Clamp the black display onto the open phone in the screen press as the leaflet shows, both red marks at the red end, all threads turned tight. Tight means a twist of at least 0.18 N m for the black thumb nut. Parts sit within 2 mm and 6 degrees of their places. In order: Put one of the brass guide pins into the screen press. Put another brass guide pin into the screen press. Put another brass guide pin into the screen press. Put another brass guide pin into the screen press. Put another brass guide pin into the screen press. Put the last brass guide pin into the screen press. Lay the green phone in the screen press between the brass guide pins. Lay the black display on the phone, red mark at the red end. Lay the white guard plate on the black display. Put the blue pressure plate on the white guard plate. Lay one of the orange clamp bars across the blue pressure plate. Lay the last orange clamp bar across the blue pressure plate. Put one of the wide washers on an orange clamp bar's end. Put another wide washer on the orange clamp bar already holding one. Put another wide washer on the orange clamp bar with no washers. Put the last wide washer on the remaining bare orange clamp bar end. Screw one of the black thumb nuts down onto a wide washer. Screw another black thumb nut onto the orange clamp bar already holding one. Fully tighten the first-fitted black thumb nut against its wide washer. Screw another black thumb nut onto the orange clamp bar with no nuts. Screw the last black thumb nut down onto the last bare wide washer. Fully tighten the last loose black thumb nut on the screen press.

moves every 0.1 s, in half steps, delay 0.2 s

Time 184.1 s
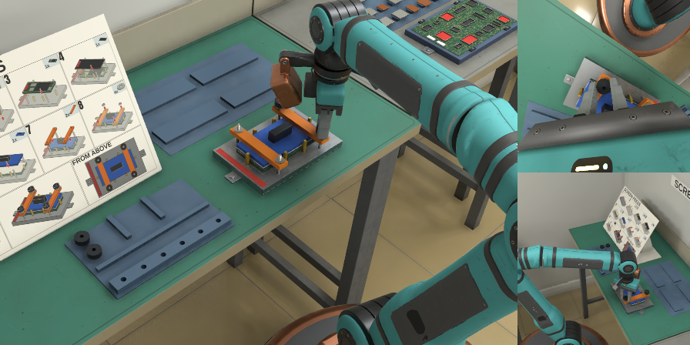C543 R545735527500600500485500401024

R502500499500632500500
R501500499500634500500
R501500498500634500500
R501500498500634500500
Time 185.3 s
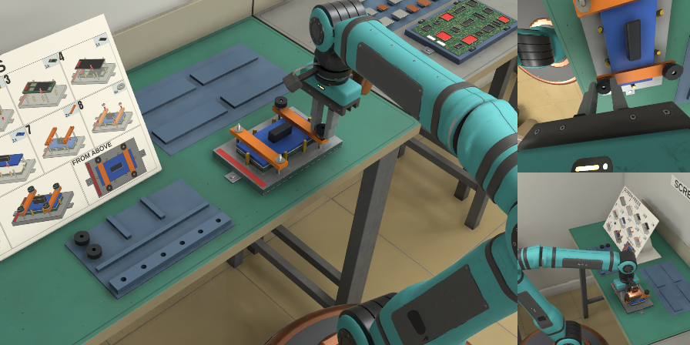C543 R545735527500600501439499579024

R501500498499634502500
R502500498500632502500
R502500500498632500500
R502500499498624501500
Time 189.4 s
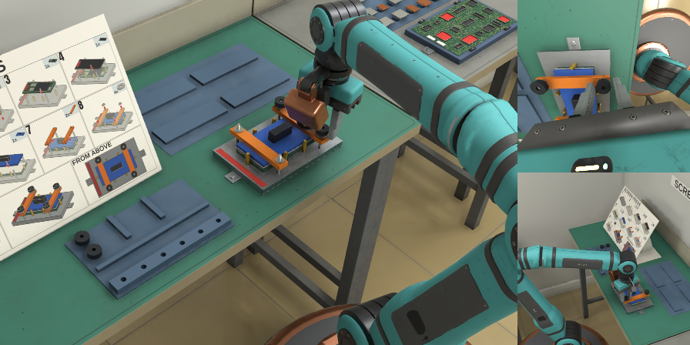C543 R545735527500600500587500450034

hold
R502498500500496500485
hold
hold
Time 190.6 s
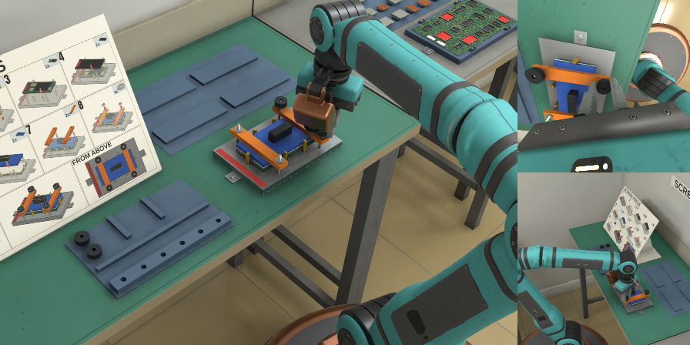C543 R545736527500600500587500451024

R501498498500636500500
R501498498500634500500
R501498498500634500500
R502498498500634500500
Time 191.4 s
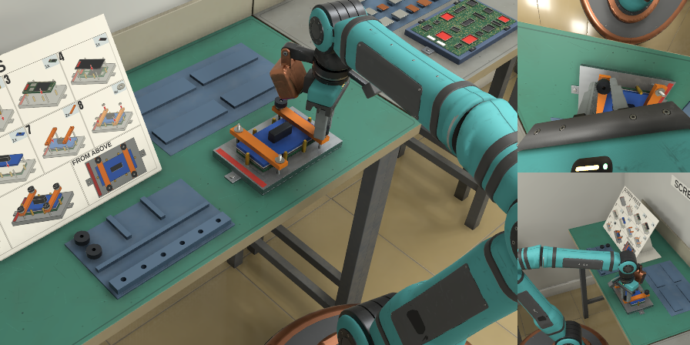C543 R545736527500600500451500413024

R501498498500634500500
R501498498500634500500
R502498499500634500500
R502498498500634500500
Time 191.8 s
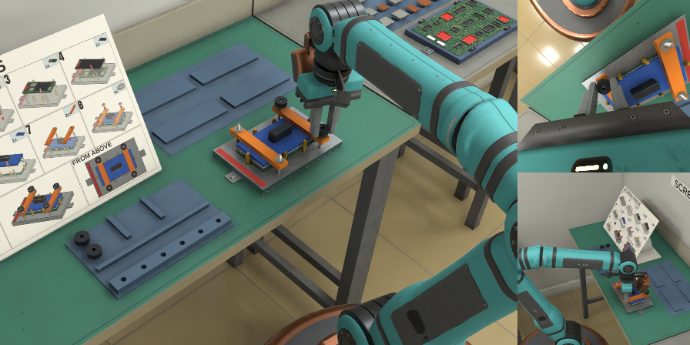C543 R545736527500600500404500473024

R502498500500634500500
R502498499500634500500
R502498499500634500500
R502498499500634500500
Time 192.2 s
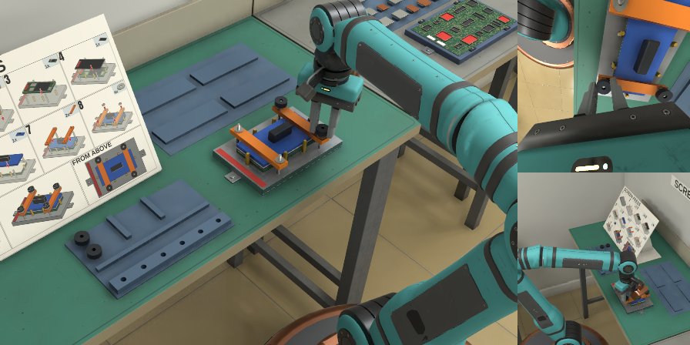C543 R545736527499600500413500549024

R501498498498634499500
R503498499498634499500
R502498499498634499500
R502498498498634500500
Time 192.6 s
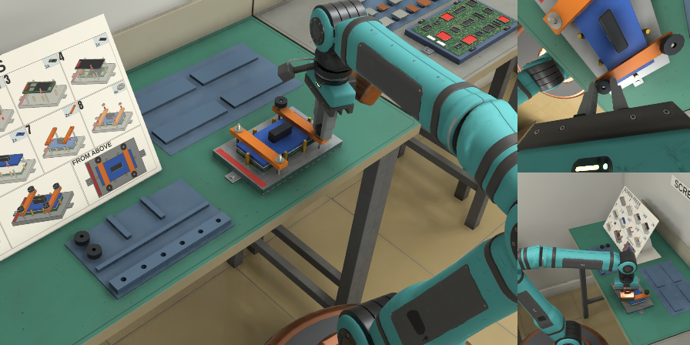C543 R545736527499600500473499596024

R502498498500632500500
R502498499500626500500
R502498499498590501500
hold
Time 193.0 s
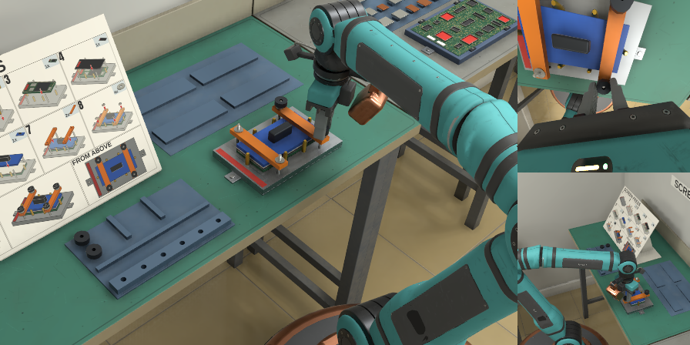C543 R545736527500600501549500587024

hold
R501498498500504500500
hold
hold
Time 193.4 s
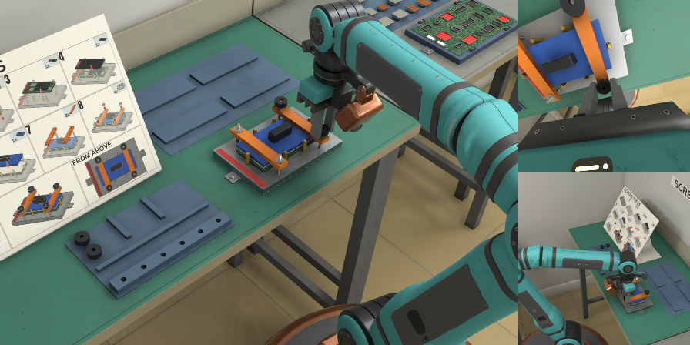C543 R545736527500600500579500562024

hold
R501498498500456500510
R501498498500412500500
R501498498500380500500
R502498499500370500500
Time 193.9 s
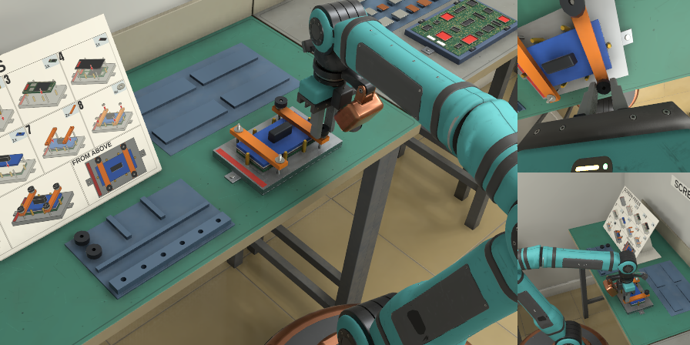C543 R545736527500600501576500565029

R502498499500368500500
R502498499500366500500
R500500500500366500500
R500500500500366500500
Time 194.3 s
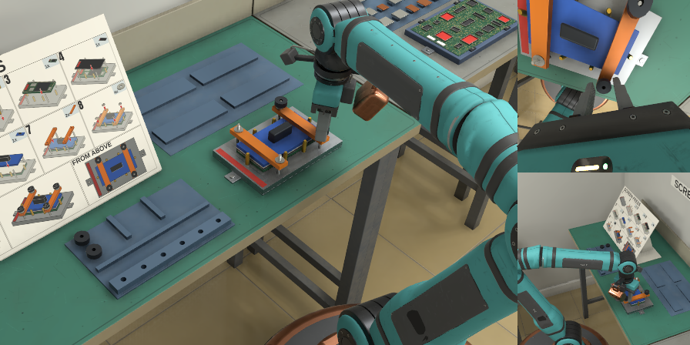C543 R545736527500600500513500599034

R501498498502366501500
R501498498502366501500
R501498498503366500500
R500498500502366499500
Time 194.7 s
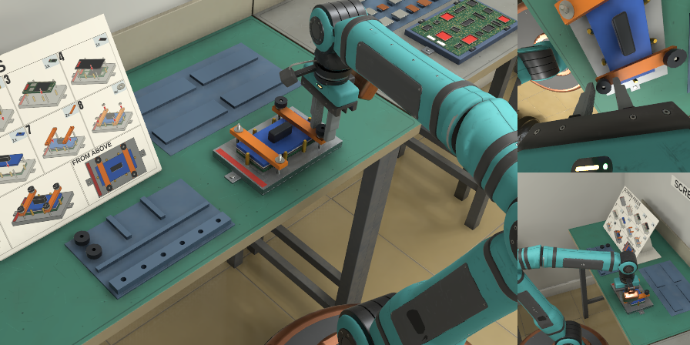C543 R545736527500600500439500579034

R502498499500366500500
R502498499500366500500
R502500500500368500500
R500500500500368500500
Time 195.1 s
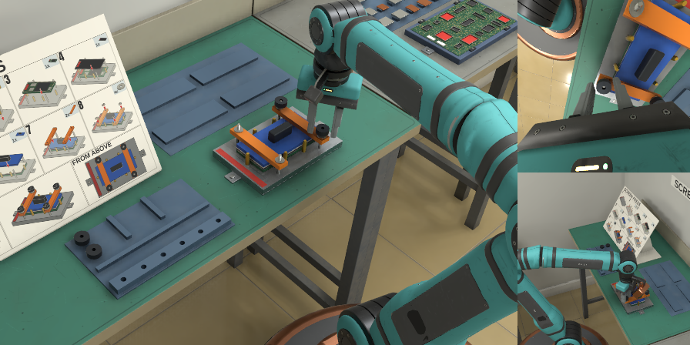C543 R545736527500600500401500513034

R501498498500366500500
R501498498500366500500
R501498498500366500500
R500498500500366500500
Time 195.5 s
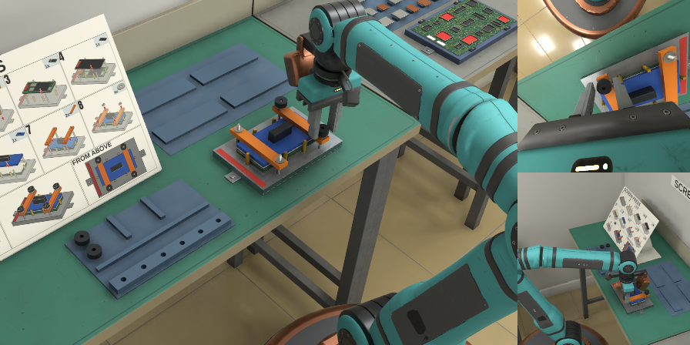C543 R545736527500600500420500439034

R500498500500366500500
R500498500500366500500
R502500500500366500500
R502500498498366500500
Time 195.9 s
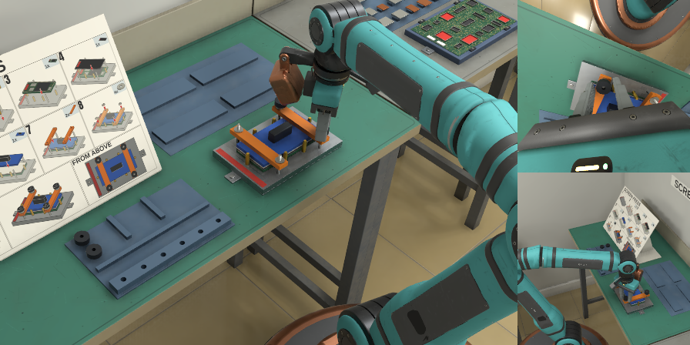C543 R545736527500600500487501401034

R501500498498366499500
R500498500500368500500
R500498500500368500500
R500498500500374500500
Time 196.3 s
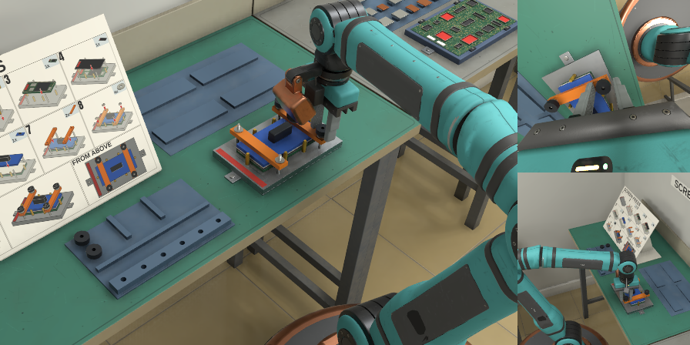C543 R545736527500600500561500421034

R502498499500410500500
R502498499500452500500
hold
R500500498500496500485
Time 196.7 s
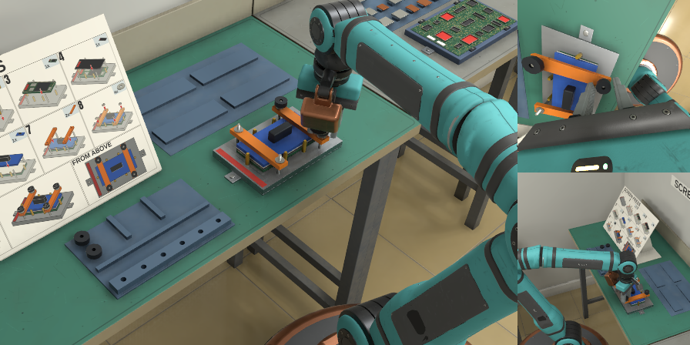C543 R545736527500600500598500480034

hold
hold
hold
R502498500500508500500
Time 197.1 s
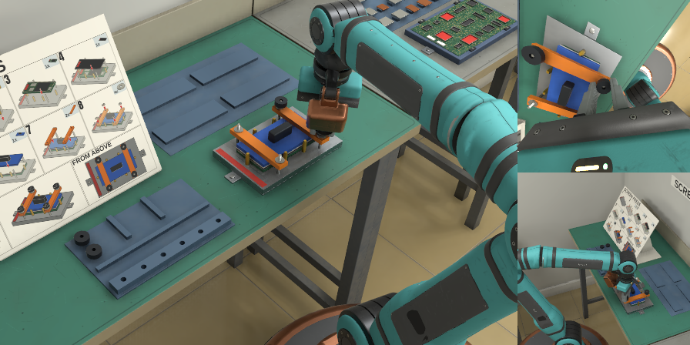C543 R545736527500600500599500488024

R502498500500544500500
R502500500500586500500
R502500500500616500500
R502498499500630500500
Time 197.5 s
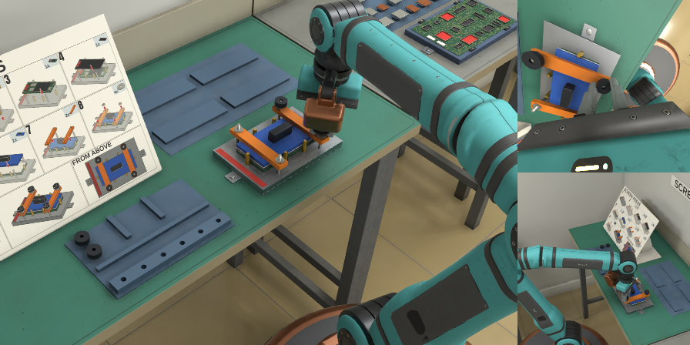C543 R545736527500600500597500475024

R502500499500634500500
R502500499500634500500
R501498498500634500500
R503498499500634500500
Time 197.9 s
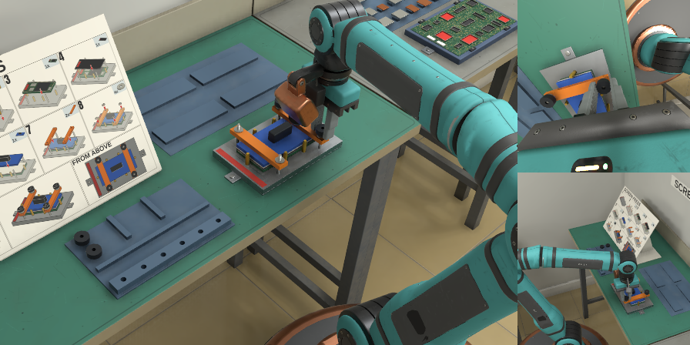C543 R545736527500600500554500416024

R502498499500636500500
R502500498500636500500
R502500498500636500500
R502500499501634502500
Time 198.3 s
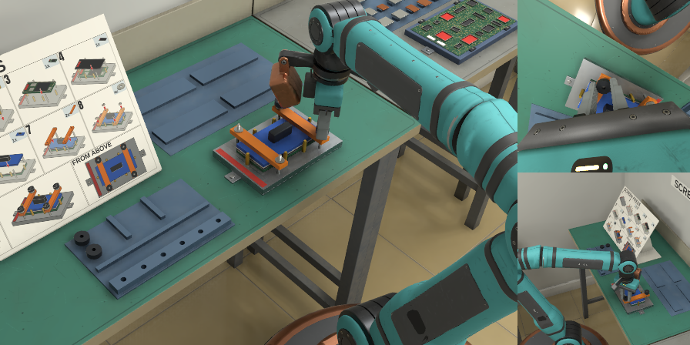C543 R545736527500600500479500402024

R502500499501634502500
R502498499500634500500
R501498498500636500500
R501500498500636500500
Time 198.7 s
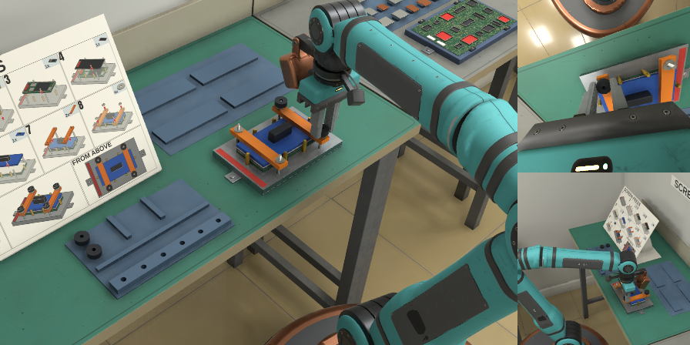C543 R545736528500600500416500445024

R502500499500634500500
R502500498500634500500
R502500498500634500500
R501498497500634500500
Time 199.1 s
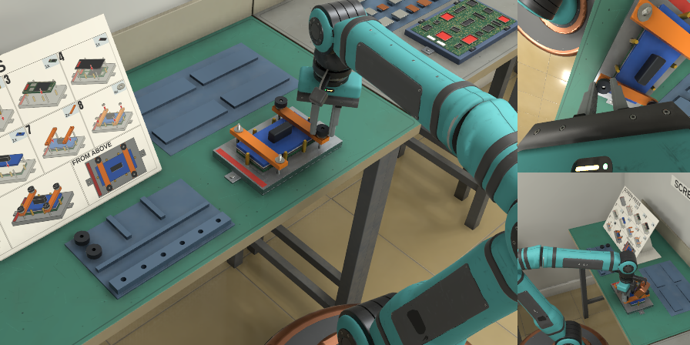C543 R545736528500600500402500521024

R501498497500634500500
R502500499500634500500
R501500498500634500500
R501500498500634500500
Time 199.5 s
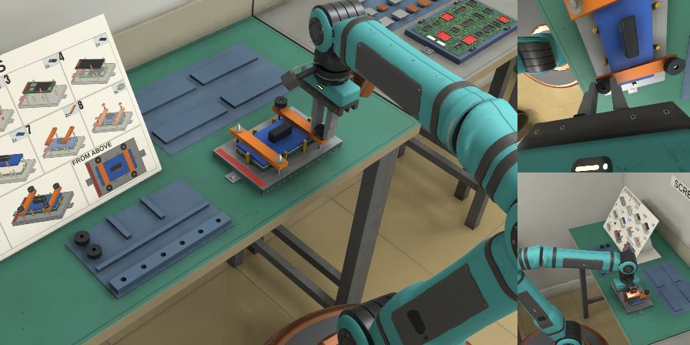C543 R545736527500600500446500584024

R501500498500634500500
R500498498500634500500
R502498498500634500500
R502500499500626500500
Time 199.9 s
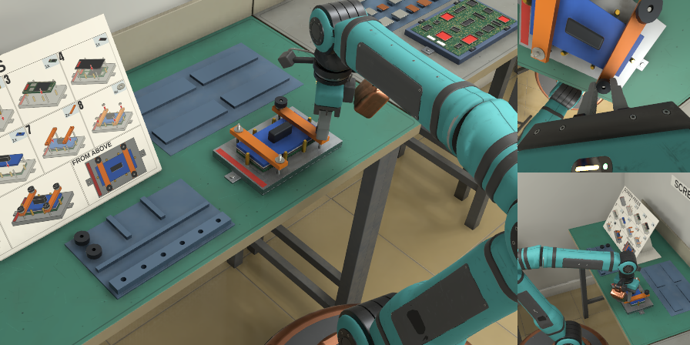C543 R545736527500600500522500598024

R502498499500590500500
hold
hold
R501498498500504500500
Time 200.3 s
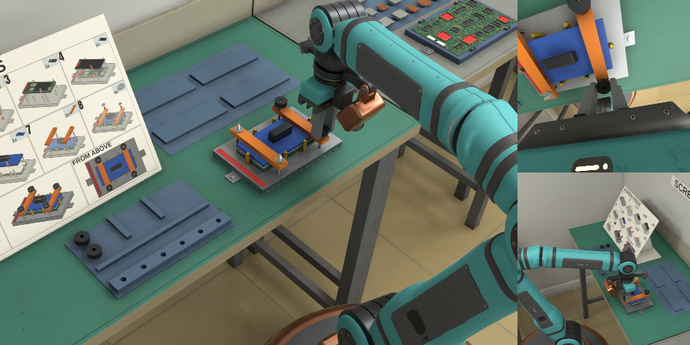C543 R545736527500600500577500564024

hold
hold
hold
R501498498500456500510
R501498498500412500500
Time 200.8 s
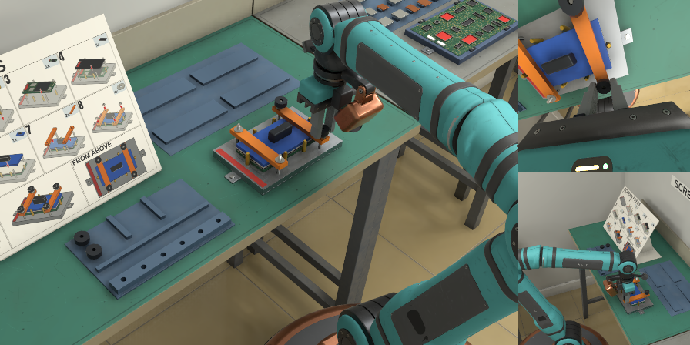C543 R545736527500600500579500561024

R501498498500380500500
R500500500500370500500
R500500500500368500500
R500500500500366500500
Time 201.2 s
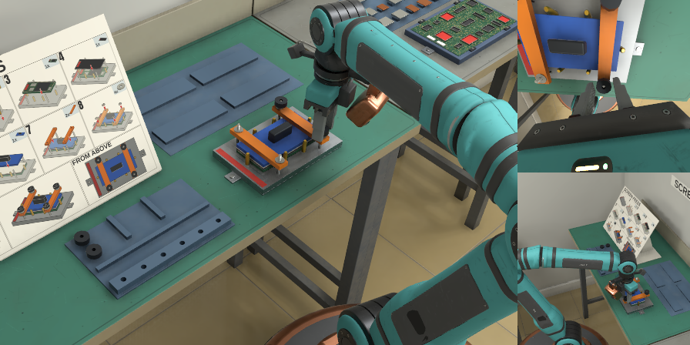C543 R545736527500600500541500591034

R502498500500366500500
R502498498502366500500
R501498498502366501500
R501498498502366501500
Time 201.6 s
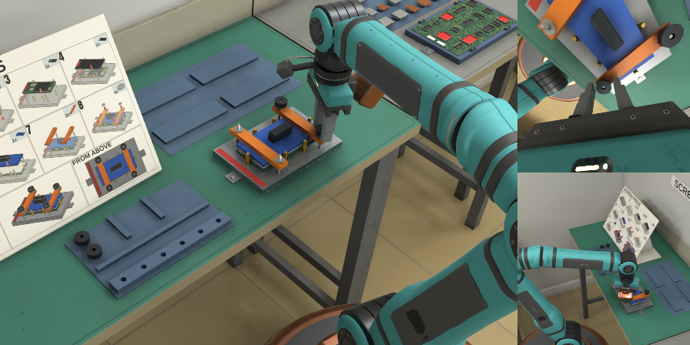C543 R545736527500600500465500594034

R500498500500366500500
R500498500500366500500
R502498499500366500500
R502498499500366500500
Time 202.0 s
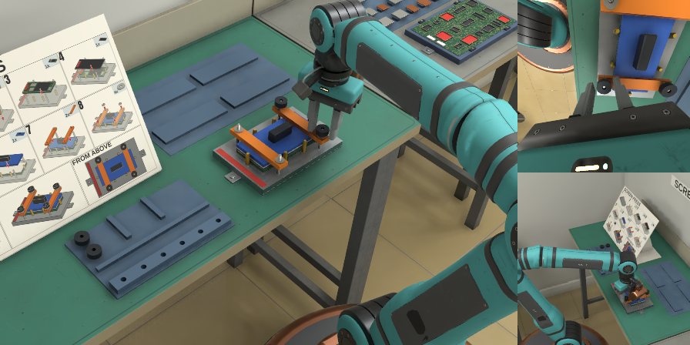C543 R545736527500600500409500541034

R502498498500368500500
R500500500500368500500
R500500500500366500500
R500500500502366501500
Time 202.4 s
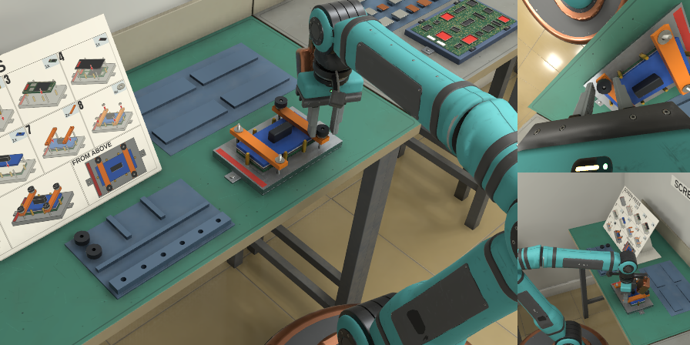C543 R545736527500600500406500465034

R501498498502366501500
R502498499500366500500
R502498499500366500500
R500498500498366501500
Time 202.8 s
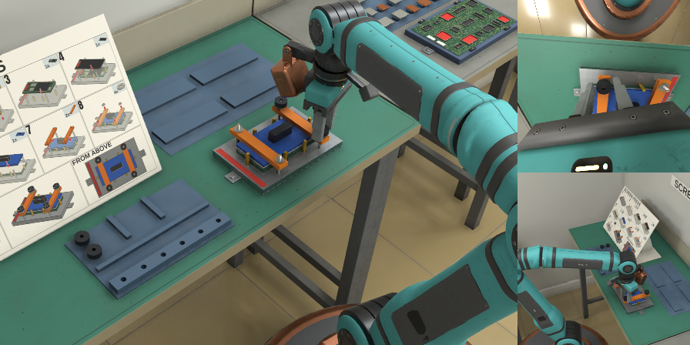C543 R545736527500600501459501409034

R500498500498366500500
R500498500500366500500
R501500498500366500500
R501498498500368500500
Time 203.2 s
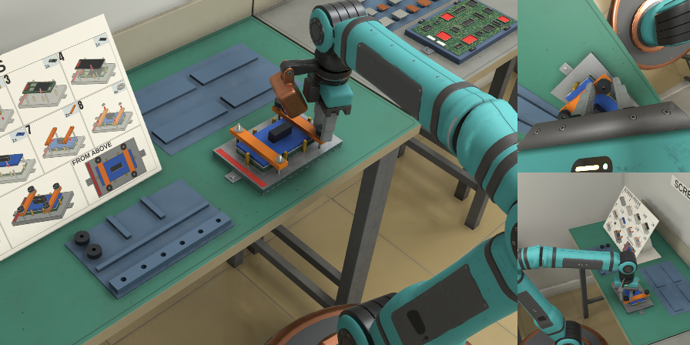C543 R545736527500600500535500406034

R501498498500368500500
R502498499500374500500
R502500499500410500500
R500500500500452500500
